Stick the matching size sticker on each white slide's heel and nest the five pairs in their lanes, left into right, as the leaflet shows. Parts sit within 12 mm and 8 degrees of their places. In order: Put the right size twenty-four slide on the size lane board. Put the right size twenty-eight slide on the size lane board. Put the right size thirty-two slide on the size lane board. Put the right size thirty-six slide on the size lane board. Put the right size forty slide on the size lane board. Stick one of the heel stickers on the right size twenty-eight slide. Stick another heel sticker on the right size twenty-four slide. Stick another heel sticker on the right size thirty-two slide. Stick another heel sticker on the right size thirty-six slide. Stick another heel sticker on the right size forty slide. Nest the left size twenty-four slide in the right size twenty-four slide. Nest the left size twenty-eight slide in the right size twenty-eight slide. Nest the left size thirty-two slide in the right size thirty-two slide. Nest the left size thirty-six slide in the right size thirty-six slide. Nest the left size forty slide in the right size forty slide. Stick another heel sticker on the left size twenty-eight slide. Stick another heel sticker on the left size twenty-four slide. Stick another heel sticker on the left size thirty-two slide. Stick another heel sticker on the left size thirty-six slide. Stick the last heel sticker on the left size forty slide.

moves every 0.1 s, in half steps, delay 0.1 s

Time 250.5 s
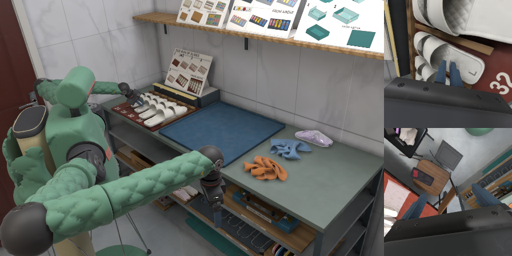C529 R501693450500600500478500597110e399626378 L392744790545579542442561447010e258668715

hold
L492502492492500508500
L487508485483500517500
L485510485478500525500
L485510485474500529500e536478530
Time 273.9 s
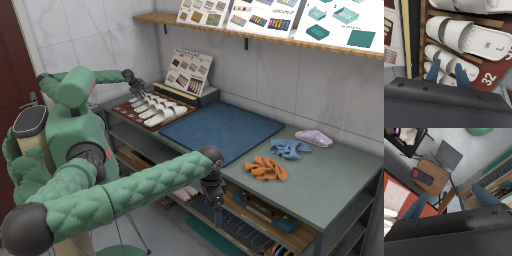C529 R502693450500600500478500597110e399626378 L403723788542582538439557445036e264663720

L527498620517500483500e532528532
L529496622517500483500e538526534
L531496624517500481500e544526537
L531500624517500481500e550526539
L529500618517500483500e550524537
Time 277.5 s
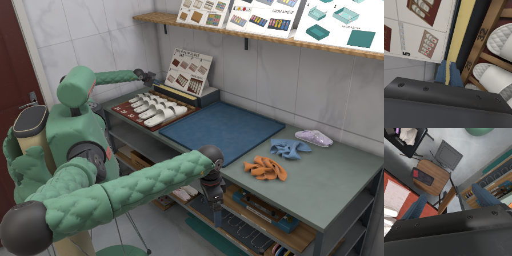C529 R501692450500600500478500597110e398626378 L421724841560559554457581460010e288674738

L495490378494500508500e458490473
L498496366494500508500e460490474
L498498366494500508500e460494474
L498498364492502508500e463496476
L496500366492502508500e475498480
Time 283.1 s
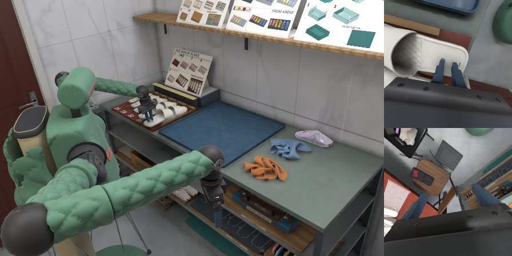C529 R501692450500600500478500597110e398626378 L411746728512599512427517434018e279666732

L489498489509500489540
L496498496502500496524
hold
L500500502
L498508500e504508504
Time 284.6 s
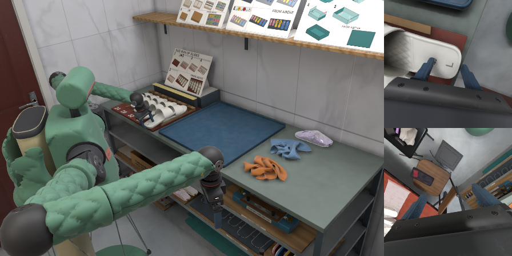C529 R501693449500600500477500597110e399626378 L409752726520596519429528435066e277666731

hold
L498496500
L498480500
L498452500e492502494
L498428498e489506491
L505406490498500504500e500512502
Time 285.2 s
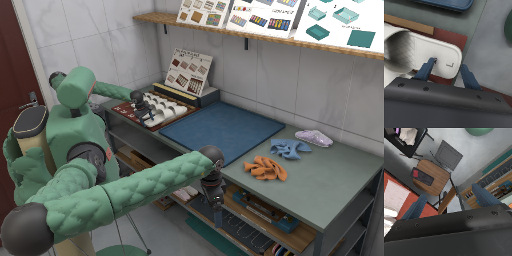C529 R502693450500600500478500597110e399627378 L409748726519596518429526435065e276665730

L517390481494500506540e521506515
L532396464489500511540e560510538
L543400450485500517540e589520555
L549406447483500519523e608522563
L545418449485500519500
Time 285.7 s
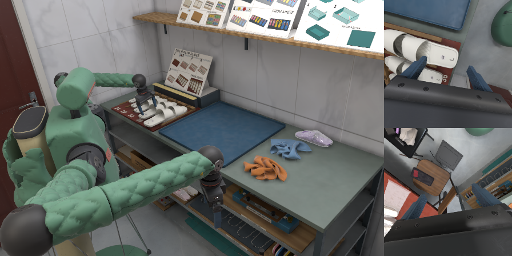C529 R501692449500600500478500597110e399627378 L415720719511599510427515434106e285669736

L535430456487500515500
L522450469491500510500
L509474485496500506500
L502490492498500502500
hold
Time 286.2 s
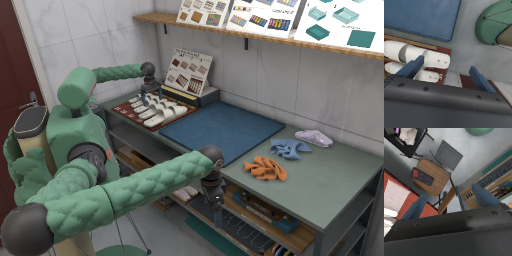C529 R501693450500600500477500597110e398626378 L424705710499600500426500433110e305672746

hold
hold
hold
L498498502
L498500502
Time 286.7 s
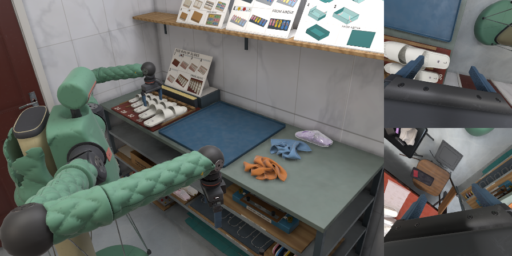C529 R501693450500600500478500597110e398626378 L424705710500600500426500433110e305672746

hold
hold
hold
hold
hold
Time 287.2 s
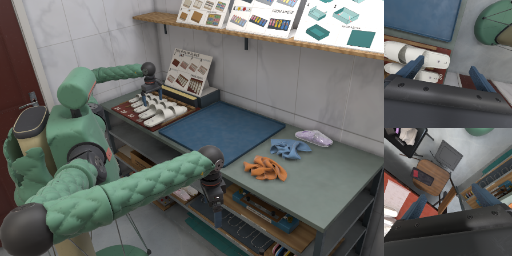C529 R501693450500600500478500597110e398626378 L424706710500600500426500433110e305672746

hold
hold
hold
hold
hold
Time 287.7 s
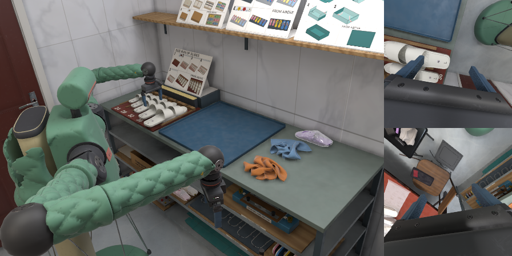C529 R501693450500600500478500597110e398626378 L424706710500600500426500433110e305672746

done
